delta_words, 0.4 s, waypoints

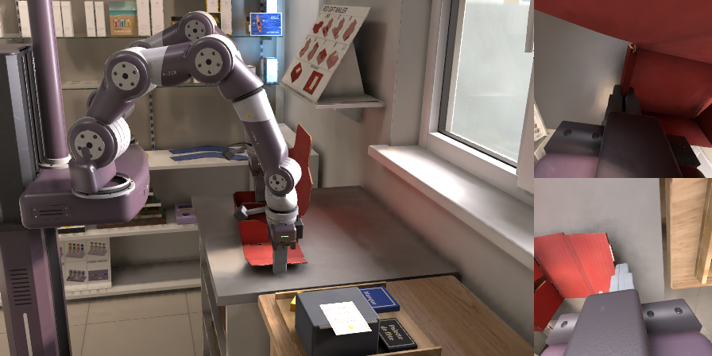R 33 576 1122, -1 99 12, 15 12 -98, 0. L -15 537 1476, 4 100 1, 15 0 -99, 9. Base. Camera 598, 0 31 95, 100 -1 0

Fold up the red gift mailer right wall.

R left 2 up 24 away 19 tipaway 16 tipleft 2 open 17 L down 5 tipaway 0 close 2 B500500500
